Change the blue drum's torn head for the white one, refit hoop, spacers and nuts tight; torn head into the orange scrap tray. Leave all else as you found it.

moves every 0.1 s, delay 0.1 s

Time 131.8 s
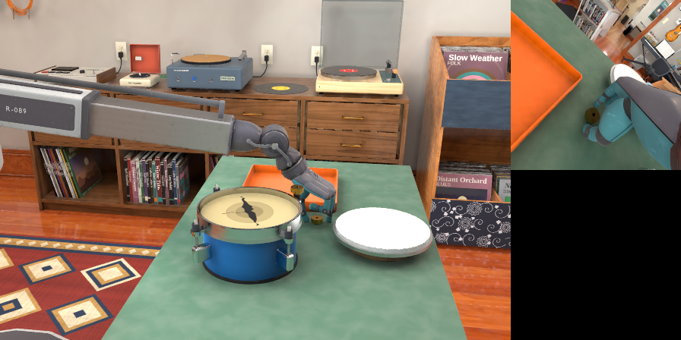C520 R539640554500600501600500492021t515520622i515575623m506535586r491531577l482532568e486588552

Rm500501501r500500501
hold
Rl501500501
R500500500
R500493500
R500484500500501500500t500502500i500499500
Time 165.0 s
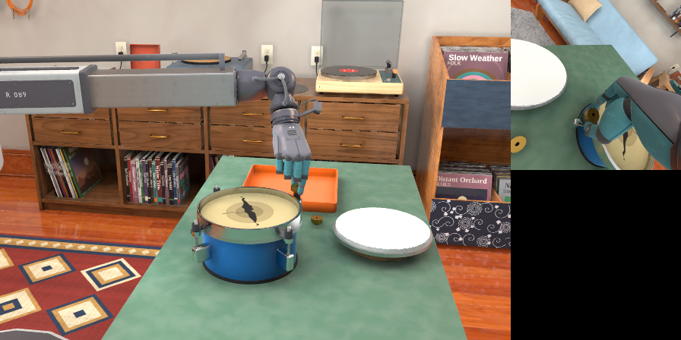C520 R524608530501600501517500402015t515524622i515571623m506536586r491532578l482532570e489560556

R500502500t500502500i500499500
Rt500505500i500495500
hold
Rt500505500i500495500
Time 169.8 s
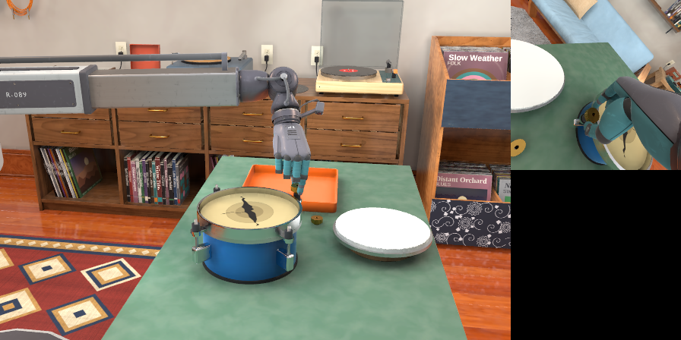C520 R524608530500600500515500401015t515524622i516571623m506536586r492531578l482532570e490561556

Rt500505500i499499500
hold
hold
Rt500499500i500498500
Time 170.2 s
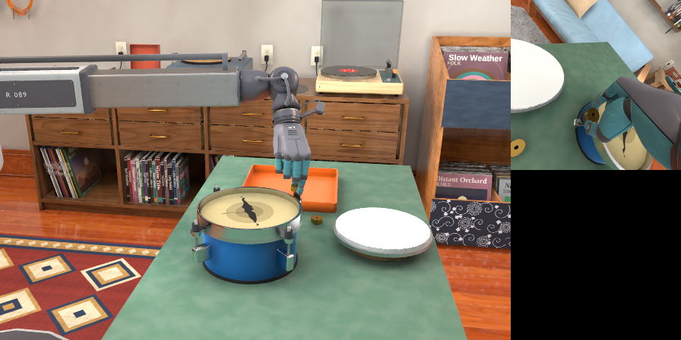C520 R523608530500600500515500401011t515527622i515570623m506536587r492531578l482532570e490561556

Ri500498500
Ri500498500
Ri500498500
Ri500497500
hold
Ri500497500
Ri501496500
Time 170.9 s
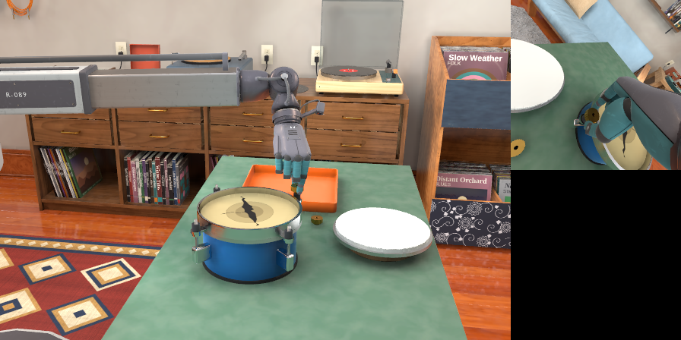C520 R524608530500600500515500401011t515526622i515567623m506536587r492531578l482532570e490561556

Ri501495499
Rt500502500i500498500
Rt501508498i501493499m500500498r500500498l501500499
Rt501513496i502488497m500498496r500499496l501499496
R500501500500496500500t501515495i502484496m500498496l502499496
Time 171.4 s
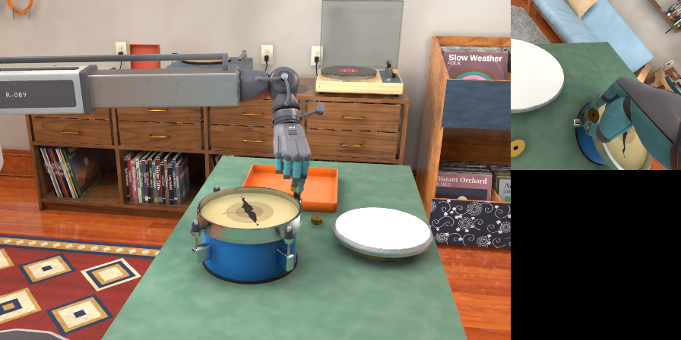C520 R524608529500600500515500401009t515526622i515565623m506536587r492531578l482532570e490561556

R500501500500478500500m500498496r500499496l502499496
R500501500500457500500t501515496i502484496m501498496r500499496l502500496
R500501501501447499500m501498496r500499496l501499496
R500501501501445499500m500499496r500499496l501499496
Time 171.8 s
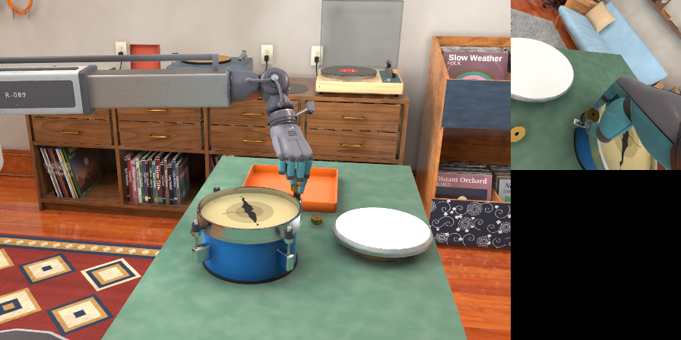C520 R524609530499600500545500411006t516528622i516563622m506534582r492530574l483531565e483561553

R500501500501444499500t500514496m500499496r500499496l500499496
R500501500501444499500t500513496m500499496r500499496
R500501501501444499500m500499496r500499496l500500498
R500501501501445499500m500499496r500499496l500501498
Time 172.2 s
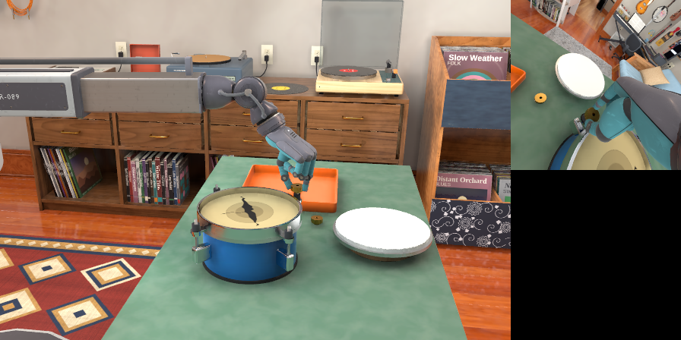C520 R524609530499600500596501472005t516529622i515564623m507532577r492529569l484530560e472560537

R500501501501445500500
R500501501501444500500m500500497r500500497l500501499
R500500500502444500500
R500499500502448500500
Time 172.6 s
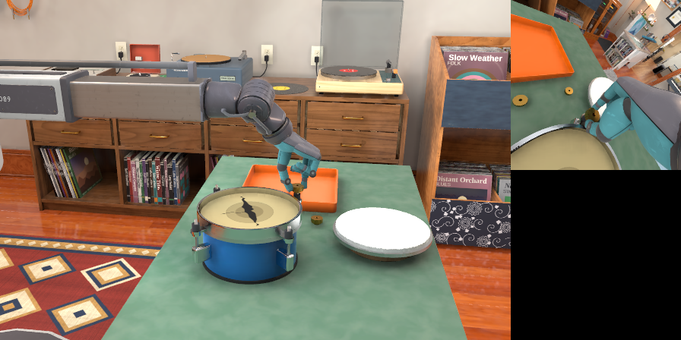C520 R524609530499600498587502550005t515528622i515564622m507531573r492528566l483531557e477560519

R501498500502466500500m500501498r500501498l501500500
R501498500
R500499500
hold
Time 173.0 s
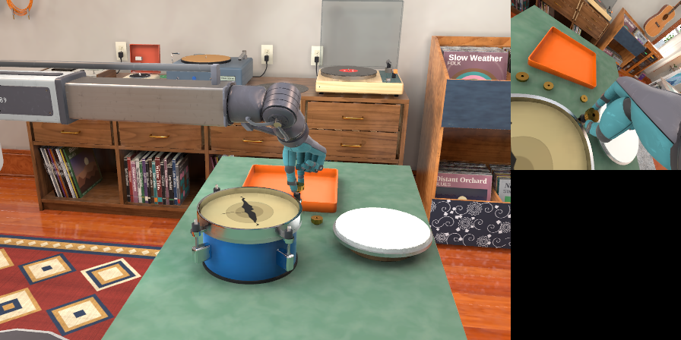C520 R524608530500600499552500585005t515528622i516564622m507532571r492528565l483531557e488560511

hold
hold
R500492501
R500484503500502500500
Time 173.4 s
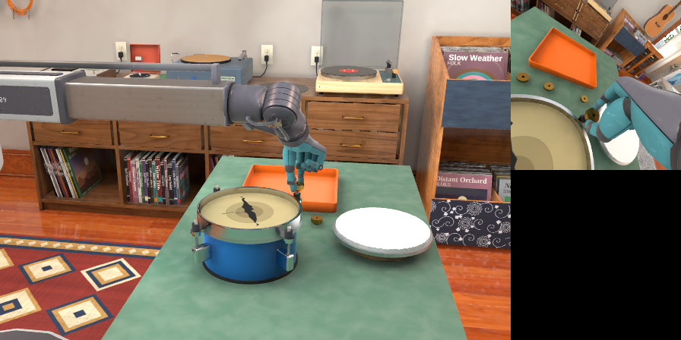C520 R524607530500600500552500585005t515528622i516564622m507533570r492529565l483531557e488560511

R499483515500507500500
R499490529500513500500
R498507542499520500500
R498526547500525500500
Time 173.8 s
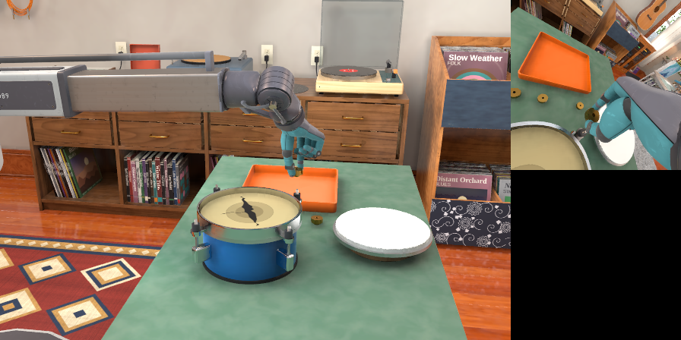C520 R523601539500600500564500577005t515528622i516564622m507533570r492529565l483531557e485554518

R498542542500528500500
R498552532500529500500
R498556520500527499500
R499555511499524499500
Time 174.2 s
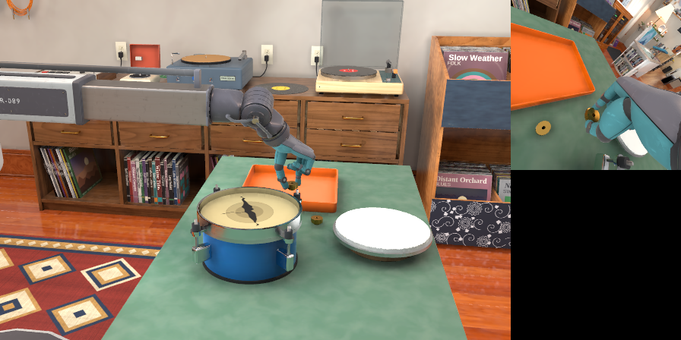C520 R522619555499600500589501546005t515528622i516564622m507533570r492529565l483531557e476567539

R500546505499518499500
R500536503500511500500
R499526500500505500500
R499518500t501511497i502488497
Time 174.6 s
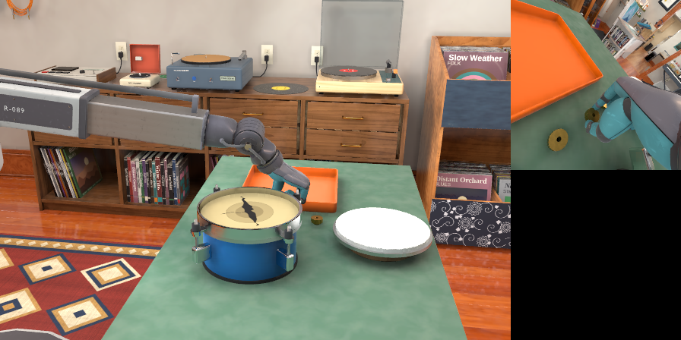C520 R522637557500600500597500524005t515528622i516564622m507533570r492529565l483531557e472584547

R500509500t500504499i500496499
Rt500499500i500501500r500500501
Rr500500501
Rt500499500r500500499
Rt500499500i500501500r500500499
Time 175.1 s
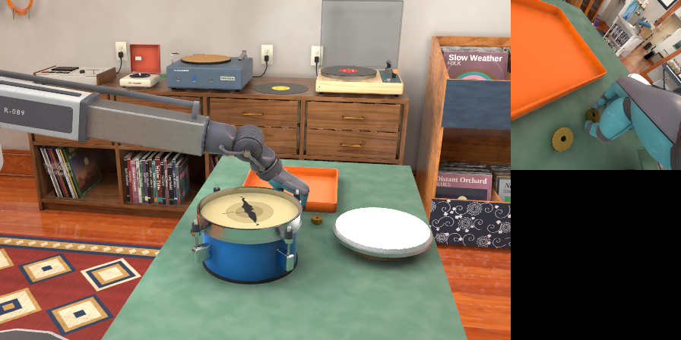C520 R522640557500600500597500524008t514526622i515565623m507533571r493529566l484531557e471588548

Rt500497500i499503501
Rt500493500i499509501m500500504r500500503l500500502
Rt501492500i500510500m500501505r499501505l499500505
Rt500496500i500507500m500502511r499501505l499501510
Ri500503500m500501506l499500506
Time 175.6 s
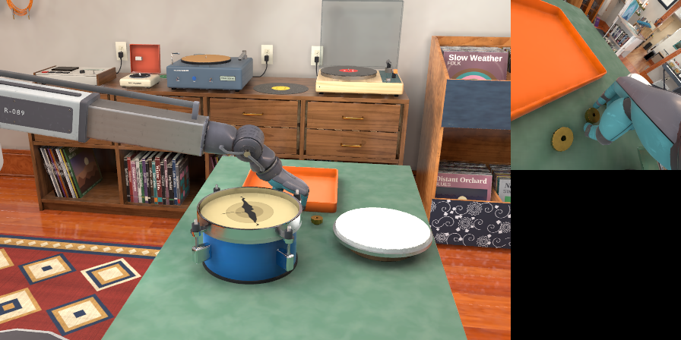C520 R522640557500600500597500524017t515521622i515572623m507533573r493529568l483531559e471588548

Rt500501500m500501504r500501503
Rm499501503r500501503l500501502
Rl500501502
Rm500501503r499501503l500501502
Rm500501503r499501503l500501502
Rm500501503l500501502
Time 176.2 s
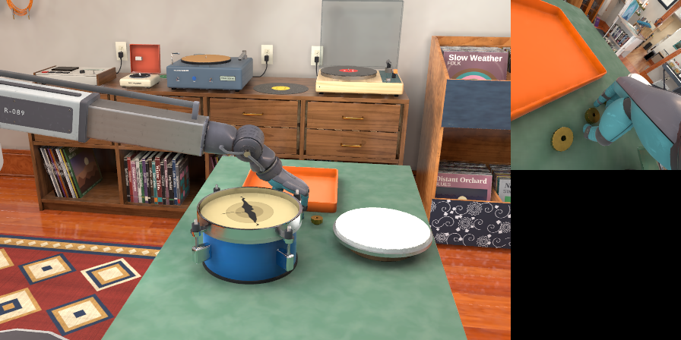C520 R522640557500600500597500524021t515520622i515576623m507535583r491531575l482532566e471588548

Rm500501503r500500502l500501502
Rr500500502
Rm500501502l500500503
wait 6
R500500499
hold
R500501500
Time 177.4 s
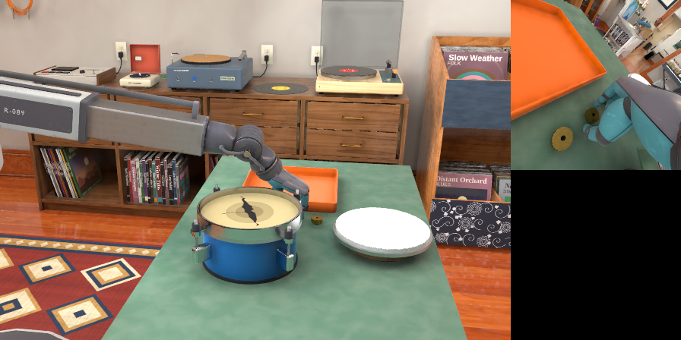C520 R522640557500600500597500524021t515520622i515576623m506537587r491531578l482533570e471588548

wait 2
R501493500
R501485500
R500482500
R500484500
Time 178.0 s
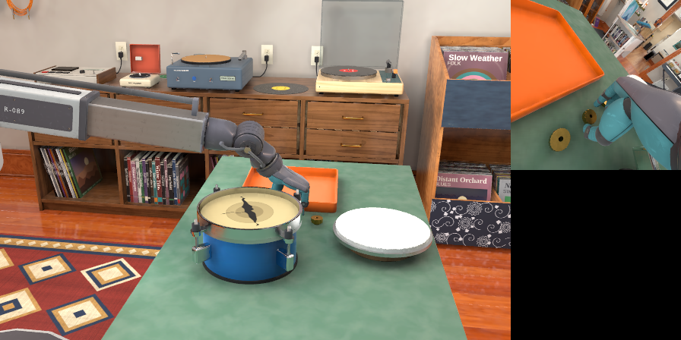C520 R522637557500600500597500524021t515520622i515576623m506537587r491531578l482533570e471585548

R500491500
hold
hold
hold
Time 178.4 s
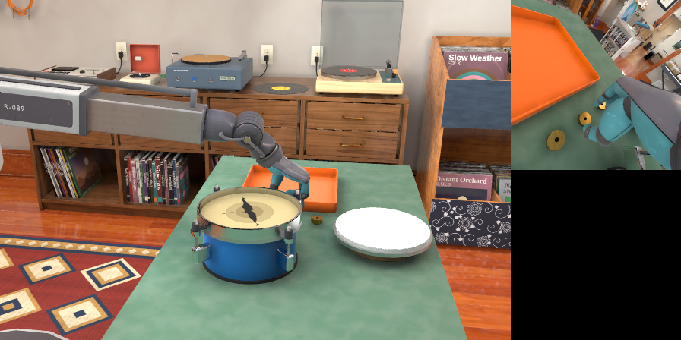C520 R522632557500600500597500524021t515520622i515576623m506537587r491531578l482533570e471581548

Rt500499500i500501500m500500501
Rt500493501i502508500m499504507
Rt500483502i504518499m498520527
Rt500475500i507524496m498548535
Rt500476499i506521496m501558528
Ri505512497m502550512
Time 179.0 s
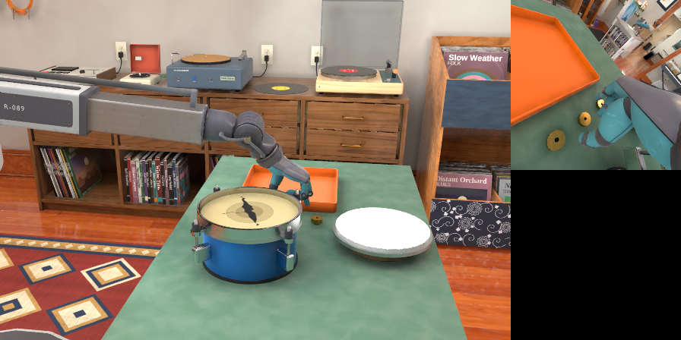C520 R522632557500600500597500524064t515501624i520595621m504565618r491531578l482533570e471581548

Rm502529501
hold
hold
R500492499500503500500t500503500i500497501m500496500
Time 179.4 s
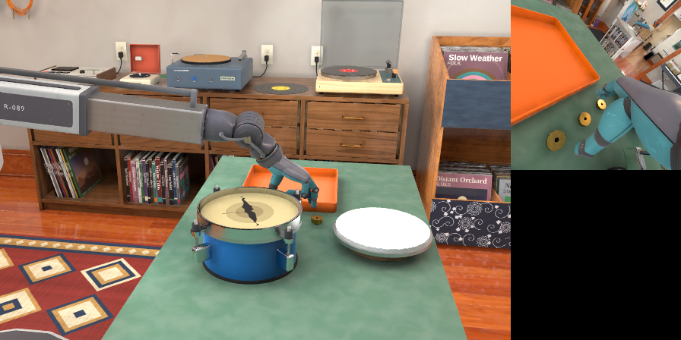C520 R522632557500600500597500524093t515490622i523603619m506605623r491531578l482533570e471581548

R499482498500505500500t500507500i500494502m500492500
R496470496500508500500t500510500i500491503m500489500
R493462491500512500500t500511500i500490503m500489500
R487454484500515500500t500511500i500489502m500489500
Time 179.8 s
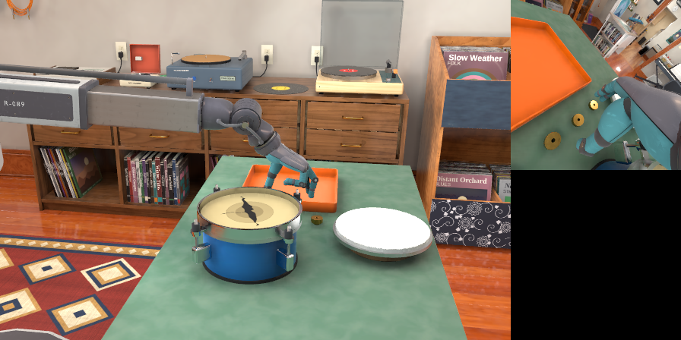C520 R521622555500600500599500515084t515498622i523596621m506596623r491531579l482533570e470574548

R482452477500518500500t500511500i500489501m500489500
R476455470499520500500t500510500i500489501m500489500
R472461465499522501500t500508500i500489500m500489500
R469468460500523501500t500506500i500489500m500488500
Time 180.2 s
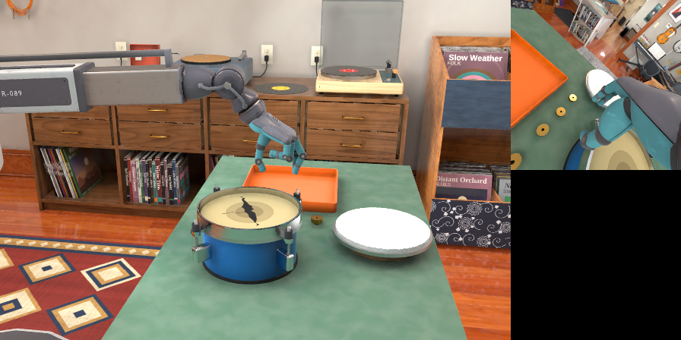C520 R512602545501600500599499487058t515510622i523583623m506583623r491531579l482533570e461557547

R466474457500523501500t500506500i500491500m500488500
R464482454499523501500t500506500m500494500
R463488453499523501500t500507500i500494500m500495500
R462496452499523501500t500508500i500495500
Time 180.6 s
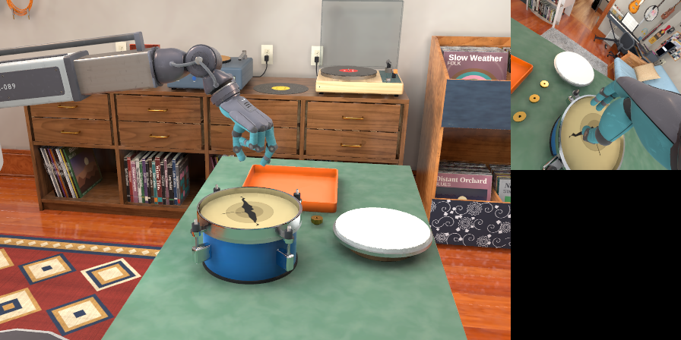C520 R498591526500600500589500455039t515517622i523572623m506571623r491531579l482533570e448547539

R462502452499522500500t500508500
R462509451499521500500t500502499i500497499m500497499r500500499l501500500
R463516453500520501500t501506498i500495499m500495498r500499497l501499498
R467521459500518501500t500502500i501500500m500499500r500500499l501500501
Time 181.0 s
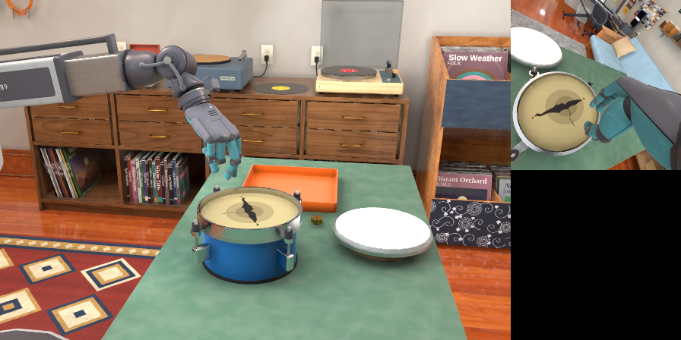C520 R482592506501600500571499429028t515524622i523567623m506568623r491531578l482532570e436547529

R473524466499514501500t500505499i500499500m500499500l500500501
R481524476499510501500t500509498i500497499m500497499r500499497l501500498
R489522485499507501500t500500501i500502500m500502500r500501500l500500501
R496514494t500498501r500500501
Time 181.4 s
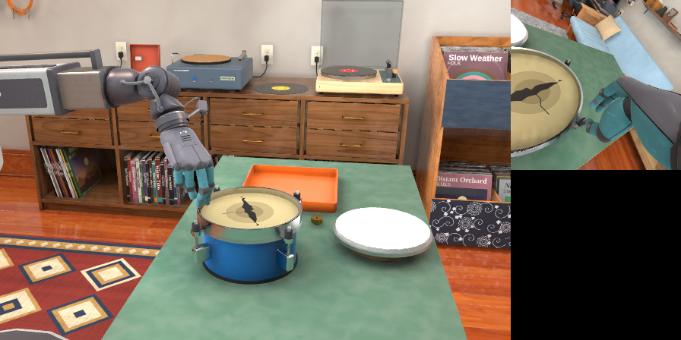C520 R471601493501600500556500417018t515531620i524564622m506565622r491531577l482532569e429554521

R499506498r500501501
hold
Rt500499500
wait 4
R501502501500501500500
hold
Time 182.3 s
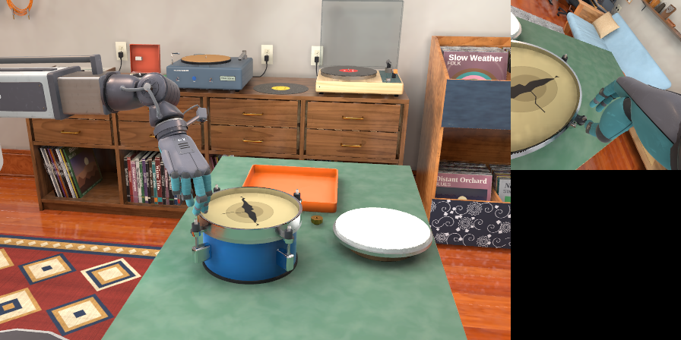C520 R471603492500600500555500416026t515527622i524568623m506568623r491532578l482532570e428557521

hold
R500501500
R500504500
R500509500
R500515500
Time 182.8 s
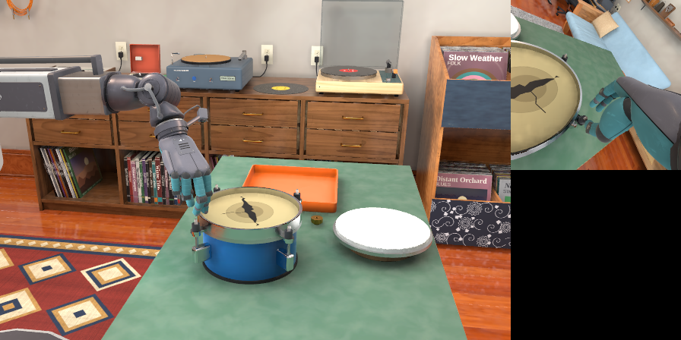C520 R471604492500600500554500416026t515527622i524568623m506568623r491532578l482532570e428557521

R500519500
R500520500
R500517501
R500511501
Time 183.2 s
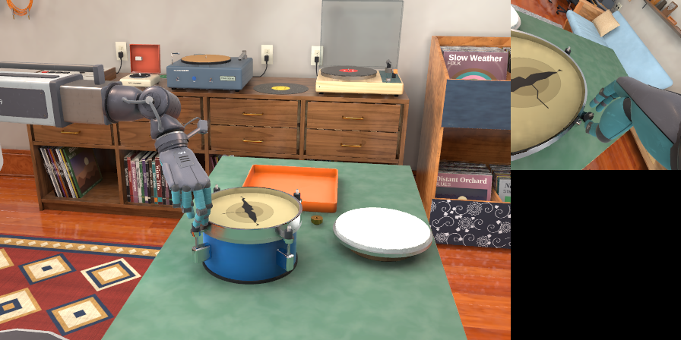C520 R471611492500600500554500416026t515527622i524568623m506568623r491532578l482532570e428563521

hold
R500502500
Rt500501500m500499500
Rt500505500i500496500m500496500
Ri500493500m500492500
